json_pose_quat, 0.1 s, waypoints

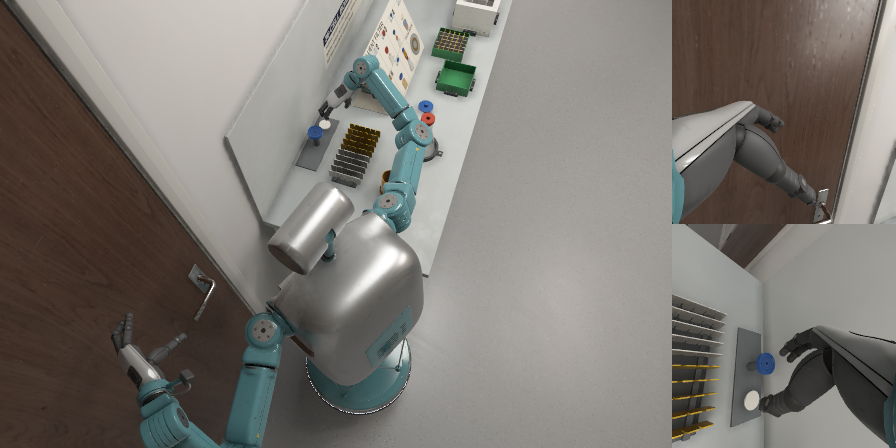R 556 -469 997, 26 -10 -96, 28 96 -3, 70, tips 15 4 124, 24 90 125, 6 90 125. L 205 404 1328, 57 -60 -56, -82 -45 -34, 96, tips 15 12 123, 21 -106 124, 4 -106 125. Base. Camera -261 260 2262, 35 -29 -89, -70 -71 -5
{"right": {"position": [0.556, -0.469, 0.997], "rotation": [0.137, 0.137, 0.980, -0.034], "gripper": 0.070, "thumb": [0.015, 0.004, 0.124], "index": [0.024, 0.090, 0.125], "middle": [0.006, 0.090, 0.125]}, "left": {"position": [0.205, 0.404, 1.328], "rotation": [0.090, 0.718, -0.516, 0.458], "gripper": 0.096, "thumb": [0.015, 0.012, 0.123], "index": [0.021, -0.106, 0.124], "middle": [0.004, -0.106, 0.125]}, "base": [0.000, 0.000, 0.000]}

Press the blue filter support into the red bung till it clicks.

{"right": {"position": [0.589, -0.434, 0.967], "rotation": [0.172, 0.067, 0.983, -0.005]}, "left": {"rotation": [0.090, 0.719, -0.515, 0.459]}}
